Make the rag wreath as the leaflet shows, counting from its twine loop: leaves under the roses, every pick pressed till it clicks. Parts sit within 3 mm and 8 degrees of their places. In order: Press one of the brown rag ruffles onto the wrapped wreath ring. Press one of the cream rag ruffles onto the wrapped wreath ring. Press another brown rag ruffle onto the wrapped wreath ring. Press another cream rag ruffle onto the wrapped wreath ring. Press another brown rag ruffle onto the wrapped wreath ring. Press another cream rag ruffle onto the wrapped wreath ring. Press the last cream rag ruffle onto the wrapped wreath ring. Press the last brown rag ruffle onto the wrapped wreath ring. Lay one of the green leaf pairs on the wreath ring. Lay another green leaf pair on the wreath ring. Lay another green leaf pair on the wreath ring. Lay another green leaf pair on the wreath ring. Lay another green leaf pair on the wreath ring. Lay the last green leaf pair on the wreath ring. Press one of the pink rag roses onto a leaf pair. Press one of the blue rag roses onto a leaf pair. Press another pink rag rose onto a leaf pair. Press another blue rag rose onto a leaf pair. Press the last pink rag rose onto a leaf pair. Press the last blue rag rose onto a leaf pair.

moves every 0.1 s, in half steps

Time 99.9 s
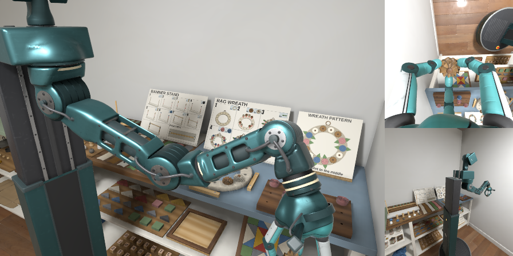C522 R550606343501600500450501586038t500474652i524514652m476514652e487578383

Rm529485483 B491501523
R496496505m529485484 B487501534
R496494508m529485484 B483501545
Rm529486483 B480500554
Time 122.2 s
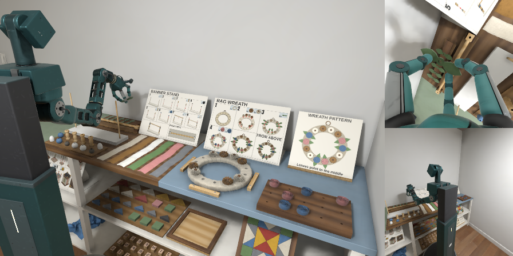C522 R391613649519592534450539423045t500453653i520511656m481511655e366615570

R497500490487502503500
hold
R500500500
hold
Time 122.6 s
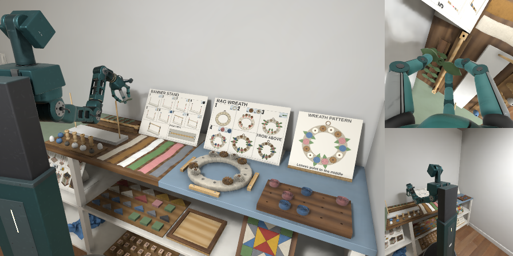C522 R391613647519594529449534421045t500453653i520511656m481511655e366612571

hold
B500500499
B496500492
B489500479
R502498496 B480501465
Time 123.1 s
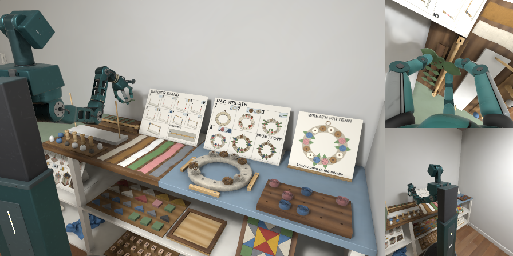C522 R397613643520594527446534423045t500453653i520511656m481511655e368612569

R504494492 B473501453
R504494492 B468501444
B464502435
R500500500 B461502428
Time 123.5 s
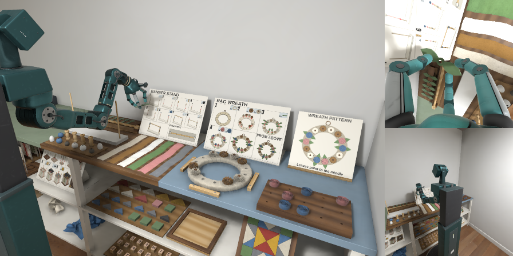C522 R424613618525594524433534434045t500453653i520511656m481511655e380612552

B460503427
B461503429
B464502434
B468502443
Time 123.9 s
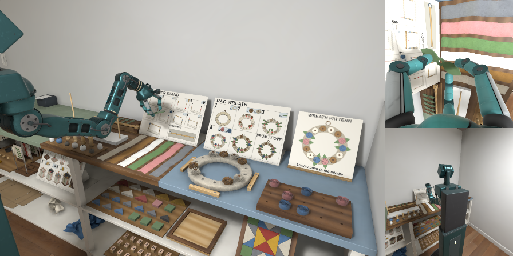C522 R447612584529594519421534450045t500453653i520511656m481511655e391612529

B473501452
B480501465
R498502504 B489500479
R499502506 B497500490
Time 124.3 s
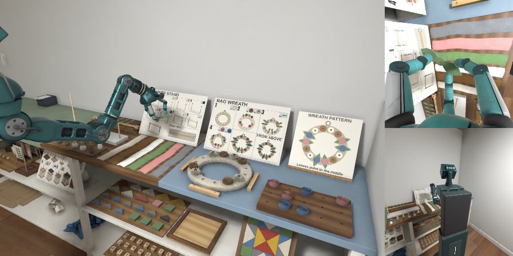C522 R454612568530594516416534457045t500453653i520511656m481511655e395612515

R499504508 B505500488
B513500475
R506502501 B521499459
B528499446
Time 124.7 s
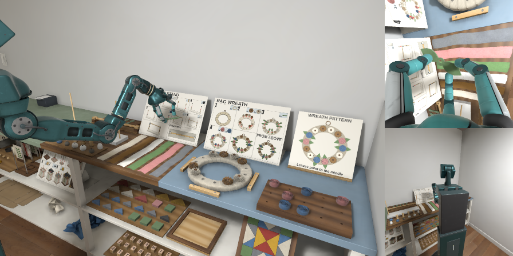C522 R469612563532594513413534464045t500453653i520511656m481511655e402612515

R508502497 B534498436
R504502499 B537498429
B539497426
R500500497 B539497426
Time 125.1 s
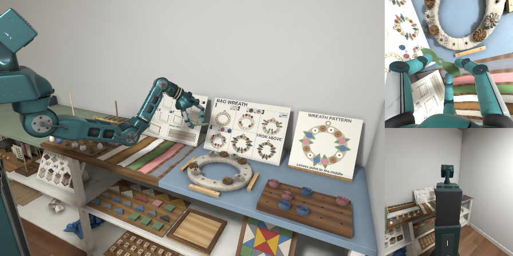C522 R504613542534594506408534483045t500453653i520511656m481511655e428612510

B537497430
B534498437
R497498500 B529498446
B523499457
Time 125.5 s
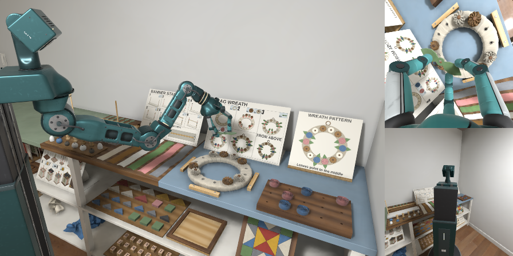C522 R531613519534594500406534500045t500453653i520511656m481511655e452612500

B515499472
R494496502 B507499488
R494496505
R495496504
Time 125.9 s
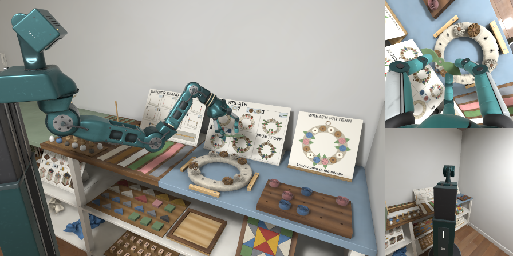C522 R535613514534594499406534504045t500453653i520511656m481511655e458612497

hold
hold
hold
hold
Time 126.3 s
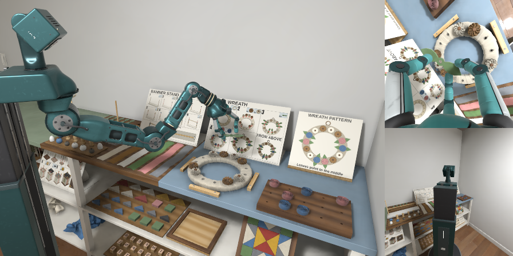C522 R536613515534594499406534504045t500453653i520511656m481511655e457612497

hold
R507514502
R520532503
R534554504
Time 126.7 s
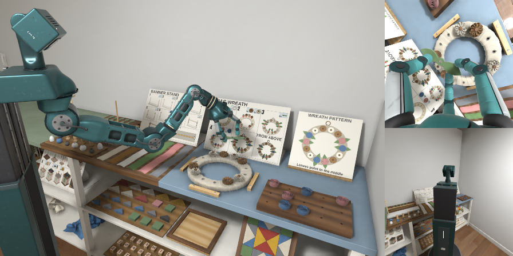C522 R538617515534594499406534504045t500453653i520511656m481511655e457613497

R543570507
R550586509
R556594510
R553590510
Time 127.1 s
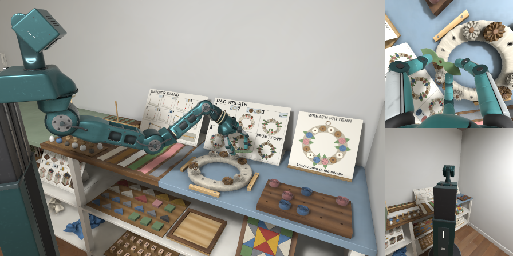C522 R549636517533594498406533504045t500453653i520511656m481511655e457614495

R547578509
R536560507500502497500
R524540504
R512520503
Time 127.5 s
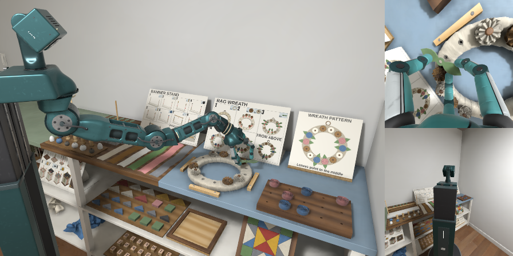C522 R556648518534594498406534504045t500453653i520511656m481511655e459610495

hold
hold
hold
hold
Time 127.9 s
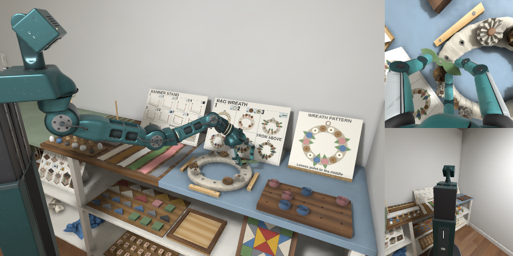C522 R556648518534594498406534504045t500453653i520511656m481511655e460609495

R503508500501504507500
R503518500501508512500
R502522499502506509500
R499524498
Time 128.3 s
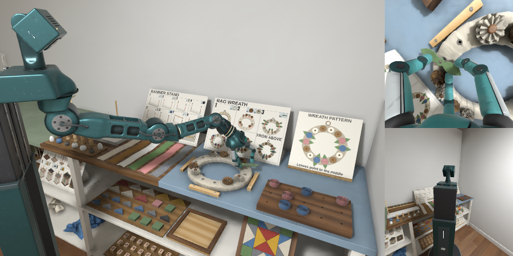C522 R557652518528596498405529508045t500453653i520511656m481511655e462602496

R500524500
R500526500
R501514502
hold
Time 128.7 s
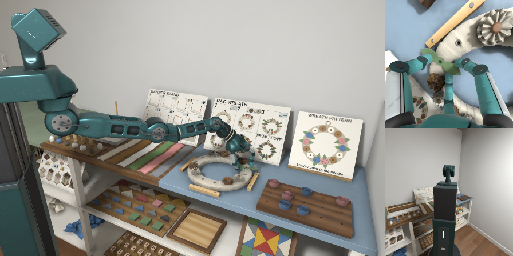C522 R557656518529596498405529508045t500453653i520511656m481511655e462601496

hold
hold
Ri504502500m497502500
Rm496502500
hold
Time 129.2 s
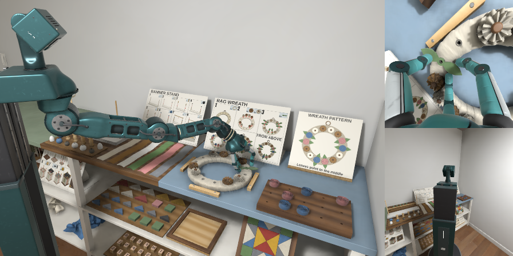C522 R557656518529596498405529508048t500453653i523513656m479512655e462601496

R500502500498502501500i503502500m496502500
Ri501500500
R500500500500500500500m499501501
Rm501499501
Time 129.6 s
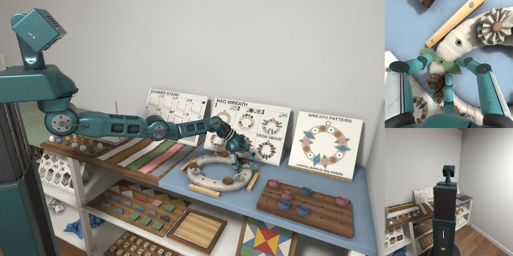C522 R557656518528596497405529508051t500453653i524514656m477513655e463599496

Rm503498501
Rm504498501
Rm505497499
Rm506497498
Rm503499499
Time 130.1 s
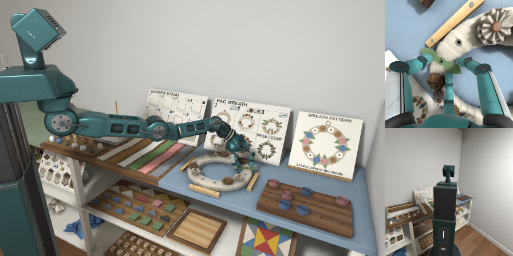C522 R557656518528596497405528508048t500453653i524514656m481511655e462600496

Rm499501499
Rm497502500
R500498500
R500484500i500500499m497502500
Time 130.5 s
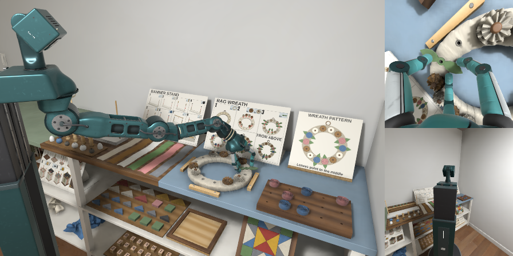C522 R557656518528596497405529509049t500453653i524514656m479512655e462600496

R500466500i501501499m497502499
R498446501499496498500i503502499m497502499
R497430500500492497500m498501499
R497414500500490497500i501501499m499500499
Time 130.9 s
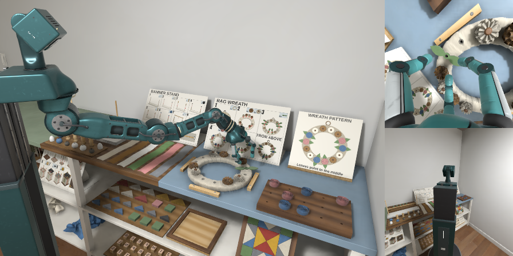C522 R556642518530595499405530505053t500453653i526515654m476514653e462603496

R497406500502488496500
R494412505502488496500
R487430510499490496500i499500499
R481452515499490496500
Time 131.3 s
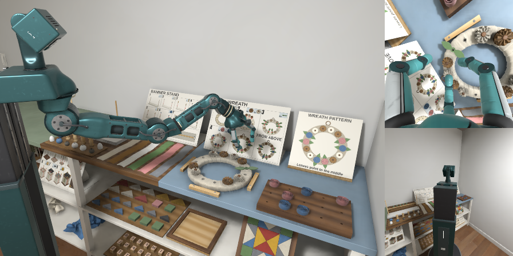C522 R555625519534594501406534497052t500453653i525515653m476514653e462602495

R479476516500492497500
R487492510500496500500
hold
hold
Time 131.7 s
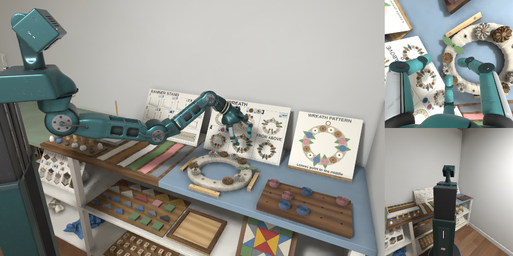C522 R552623521534594502406534494052t500453653i525514653m476514653e461604496

hold
B497500504
B488500515
B477499528
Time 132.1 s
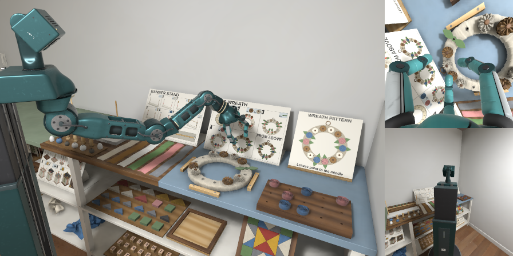C522 R547624529533594504406533490052t500453653i525514653m476514653e458604498

R490494503 B465499536
B456499542
R493494498 B449499552
B445498561
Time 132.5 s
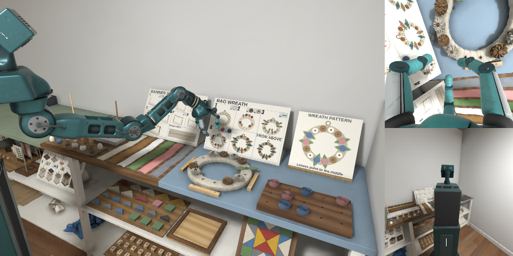C522 R513623550533594510409534475052t500453653i525514653m476514653e434604505

R500500500 B443498566
R498500501 B443498566
B447499563
B453499558
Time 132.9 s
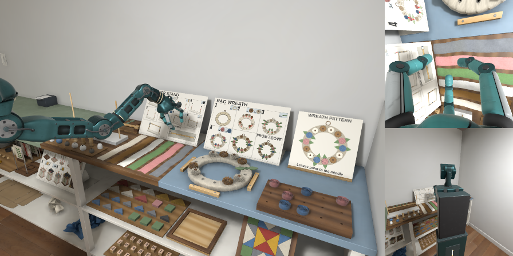C522 R470623568530594516417534457052t500453653i525514653m476514653e401604508

B460500550
B470500538
R506504501 B482501525
R507504502 B493501512
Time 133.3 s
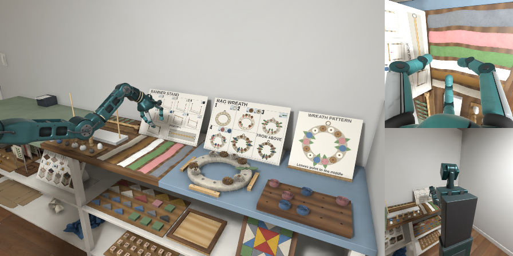C522 R448623572529594519421534449052t500453653i525514653m476514653e382604506

R510506500 B505501511
B517502523
R502504506 B529502539
B539503551
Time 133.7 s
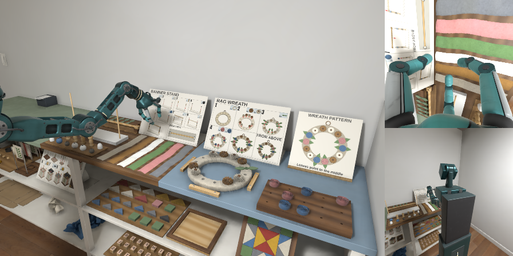C522 R443623588527594521425534443052t500453653i525514653m476514653e381604514

R497504510 B547504560
B553505568
B556505570
R498500501 B558505570
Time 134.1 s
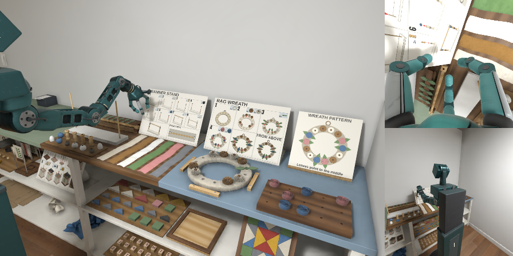C522 R419623630522594526439534428052t500453653i525514653m476514653e375604543

B557505568
B552504563
B545503555
B537503545
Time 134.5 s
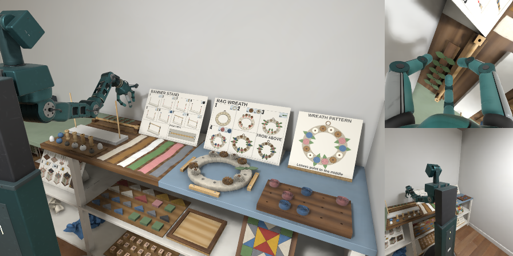C522 R395624661517594529452534419052t500453653i525514653m476514653e364604571

R502494493 B527502533
B516501517
R505496494
hold
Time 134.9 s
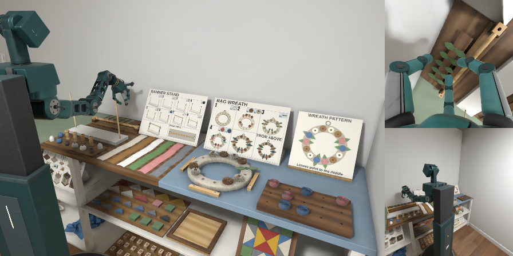C522 R386624671515594530457534416052t500453653i525514653m476514653e360604580

hold
hold
hold
hold
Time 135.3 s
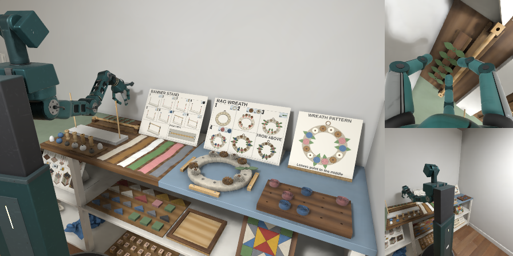C522 R385623671515594530457534416052t500453653i525514653m476514653e360604579

hold
hold
hold
hold
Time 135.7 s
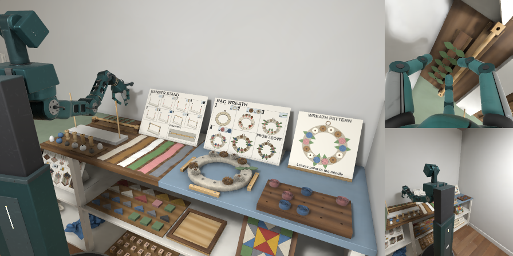C522 R385623671515594531457534416052t500453653i525514653m476514653e360604580

R500518500
R502540499
R502564499
R503580500
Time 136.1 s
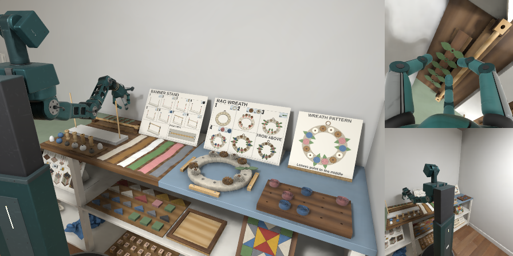C522 R385633671515594530457534416052t500453653i525514653m476514653e360608578

R502590499500502500500
R503588498
R502570499
R502548499
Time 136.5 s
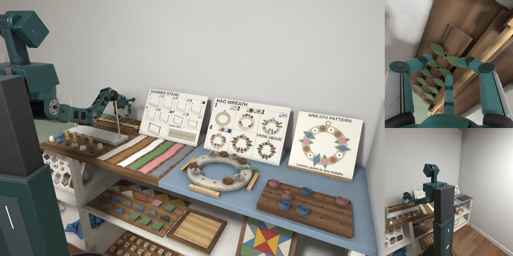C522 R385650670515594530457534416052t500453653i525514653m476514653e360616575

R502524499
hold
hold
hold
hold
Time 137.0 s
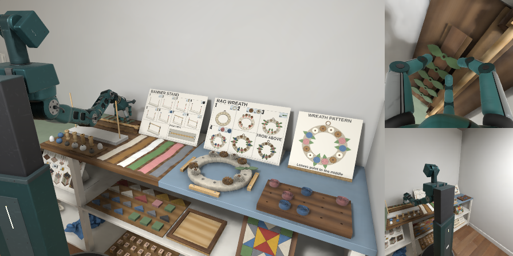C522 R385652670515594530457534417052t500453653i525514653m476514653e360617574

R503512500500500497500
R506526501
R503534500
R503530500
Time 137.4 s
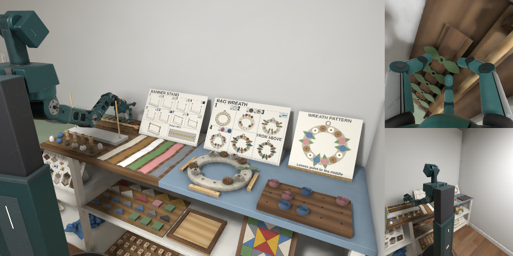C522 R386658670516594530457534417052t500453653i525514653m476514653e360618573

R504522505
R506512508
hold
R500500503
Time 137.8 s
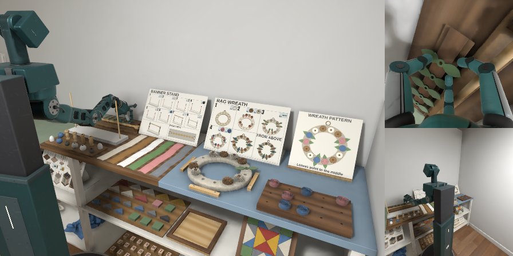C522 R387660671516594530457534417052t500453653i525514653m476514653e360617574

R498500501
hold
Ri497498501m503498501
hold
Ri497498501m503498501
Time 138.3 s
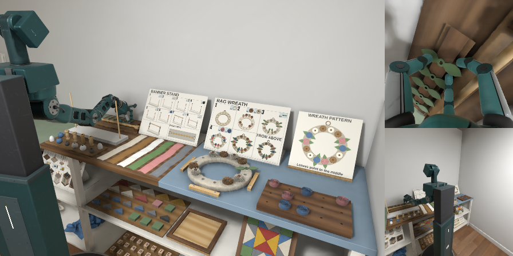C522 R387660672516594530457535417049t500453653i523513654m479512654e360617574

Ri497498501m504498501
Ri496498500m504498500
Ri495497499m505497499
Ri495497499m506496498
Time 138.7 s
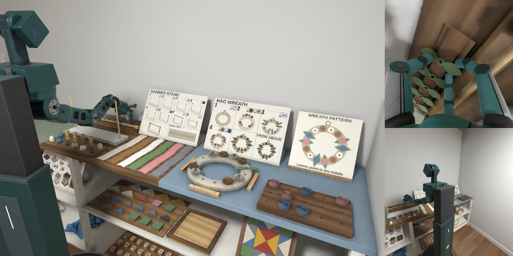C522 R387660672516594530457535417045t500453653i521512654m481511654e360617574

Ri495497499
hold
hold
R500482500500502500500
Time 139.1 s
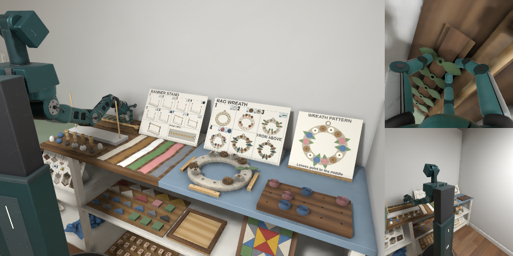C522 R387660671516594530457534417044t500453653i521512655m482511654e360617574

R500462500500506500500
R500438500500512503500
R500420500496520505500
R498398501496528505500
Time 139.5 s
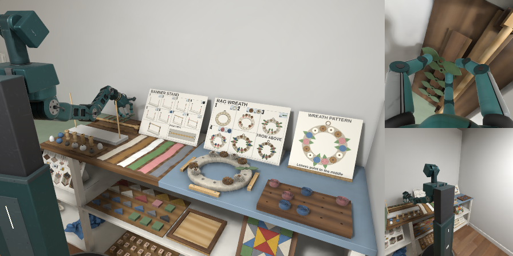C522 R387645672517595527447532422044t500453653i521512655m482510654e359611577

R499390498496532505500
R503390490495534504500
R506398478495534504500
R512414460497536502500
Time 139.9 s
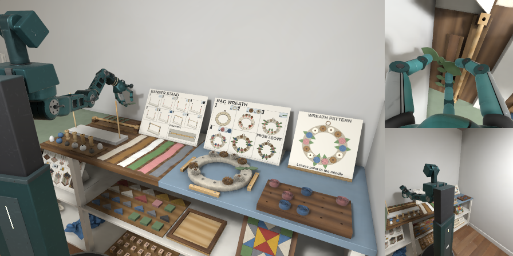C522 R387625669520596521430529435044t500453653i521512655m482510654e357594582

R518432445497536502500
R523452434497532502500
R525470428498530501500
R521488436497522500500
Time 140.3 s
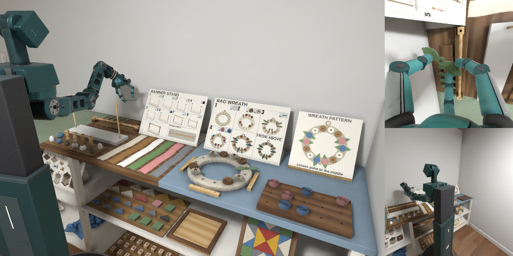C522 R392613654523596515414527456044t500453653i521512655m482510654e358596582

R514498453496514501500
R509502475497508500500
hold
hold
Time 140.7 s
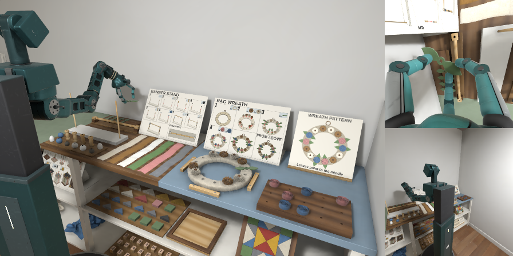C522 R394613649524596513412527460044t500453653i521512655m482510654e358600581

hold
hold
B497500496
B489500485
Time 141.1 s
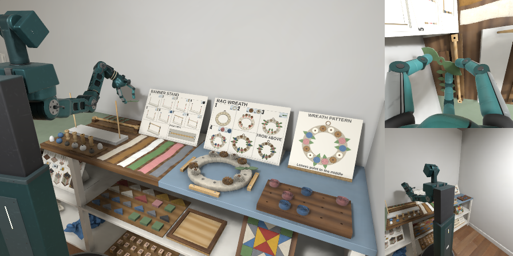C522 R396613648524596512412527461044t500453653i521512655m482510654e359600580

B477501471
R504496492501500502500 B465501460
R504492489 B455501452
B449502442
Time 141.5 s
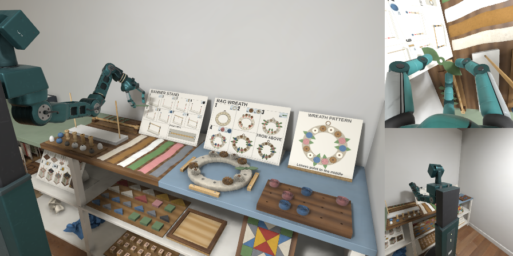C522 R417613623525596509407526475044t500453653i521512655m482510654e369599564

B446502435
R500500500 B447502436
B452502440
B458501446
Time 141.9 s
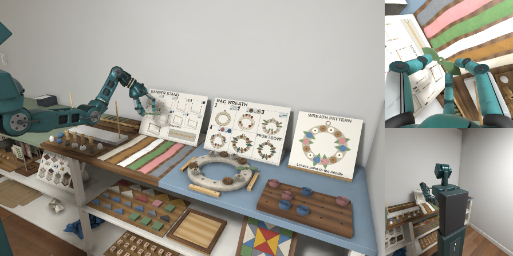C522 R436612584526596504404527494044t500453653i521512655m482510654e378599536

B467500458
R496504505 B478500472
B491499486
R500504510 B506499490
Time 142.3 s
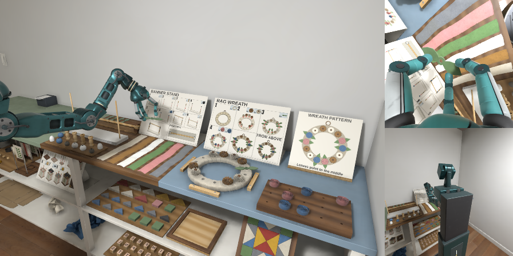C522 R440612570527596503404527500044t500453653i521512655m482510654e380600523

B521499479
R506506505 B534498462
B546497447
B555496440
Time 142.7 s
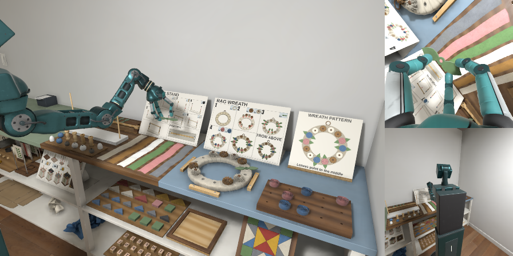C522 R465613569527596499404527511044t500453653i521512655m482510654e396600528

R507502499 B559496438
B560496438
B557496442
B549497451
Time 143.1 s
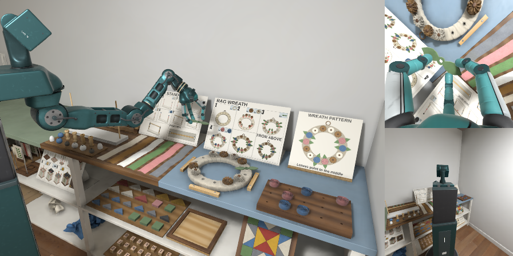C522 R505613560526596494408526529044t500453653i521512655m482510654e429600532

R498498497 B538498463
B525498476
R492494499
R491494502
